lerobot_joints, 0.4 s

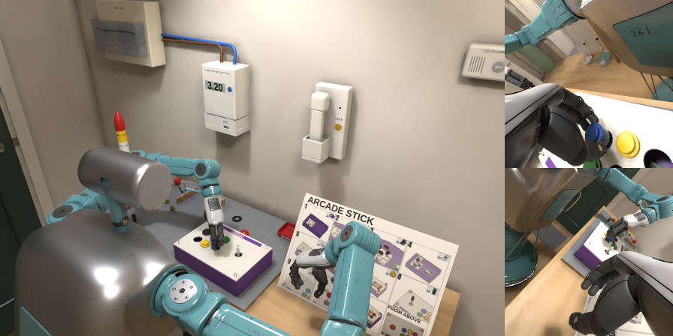R joints 124 93 -86 108 131 -96 -61, 381 -391 143, 0 0 -100, 6 100 0, 38, tips 16 20 124, 24 73 125, 7 73 125. L joints 114 18 -84 98 124 -70 -45, 418 -40 113, 0 0 -100, 54 84 0, 26, tips 15 -26 124, 24 -67 125, 6 -67 126. Torso joints 151. Base. Camera -244 -684 842, 71 53 -46, 59 -81 -1
{"right_j1.pos": 124.3, "right_j2.pos": 92.6, "right_j3.pos": -85.5, "right_j4.pos": 107.9, "right_j5.pos": 131.2, "right_j6.pos": -95.8, "right_j7.pos": -61.3, "right_grip.pos": 39, "right_thumb_x.pos": 15.7, "right_thumb_y.pos": 20.4, "right_thumb_z.pos": 124.0, "right_index_x.pos": 23.7, "right_index_y.pos": 72.5, "right_index_z.pos": 124.8, "right_middle_x.pos": 6.6, "right_middle_y.pos": 73.4, "right_middle_z.pos": 125.0, "left_j1.pos": 114.1, "left_j2.pos": 18.0, "left_j3.pos": -84.1, "left_j4.pos": 97.7, "left_j5.pos": 123.7, "left_j6.pos": -70.0, "left_j7.pos": -44.9, "left_grip.pos": 27, "left_thumb_x.pos": 15.1, "left_thumb_y.pos": -25.7, "left_thumb_z.pos": 124.1, "left_index_x.pos": 24.3, "left_index_y.pos": -66.6, "left_index_z.pos": 125.2, "left_middle_x.pos": 5.9, "left_middle_y.pos": -67.5, "left_middle_z.pos": 125.7, "t1.pos": 150.9, "forward.pos": 0.0, "left.pos": 0.0, "turn_left.pos": 0.0}

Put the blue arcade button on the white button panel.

{"right_j1.pos": 124.3, "right_j2.pos": 92.6, "right_j3.pos": -85.5, "right_j4.pos": 107.9, "right_j5.pos": 131.2, "right_j6.pos": -95.8, "right_j7.pos": -61.3, "right_grip.pos": 39, "right_thumb_x.pos": 15.6, "right_thumb_y.pos": 20.5, "right_thumb_z.pos": 124.0, "right_index_x.pos": 23.7, "right_index_y.pos": 72.1, "right_index_z.pos": 124.8, "right_middle_x.pos": 6.5, "right_middle_y.pos": 73.5, "right_middle_z.pos": 125.0, "left_j1.pos": 113.7, "left_j2.pos": 18.0, "left_j3.pos": -84.3, "left_j4.pos": 97.7, "left_j5.pos": 123.2, "left_j6.pos": -69.7, "left_j7.pos": -45.0, "left_grip.pos": 12, "left_thumb_x.pos": 16.1, "left_thumb_y.pos": -38.6, "left_thumb_z.pos": 121.0, "left_index_x.pos": 23.6, "left_index_y.pos": -61.1, "left_index_z.pos": 124.5, "left_middle_x.pos": 5.8, "left_middle_y.pos": -60.7, "left_middle_z.pos": 123.5, "t1.pos": 150.9, "forward.pos": 0.0, "left.pos": 0.0, "turn_left.pos": 0.0}
